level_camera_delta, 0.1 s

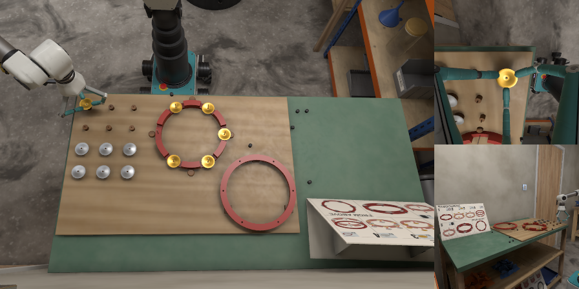R -403 997 485, 0 100 0, 49 0 87, 36, tips 0 -23 166, 22 12 167, -22 12 166. Base. Camera 1020, 5 94 33, 100 -6 0

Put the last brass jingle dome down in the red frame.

R521471492500500500485t500502500i496498498m504498499 B500500500
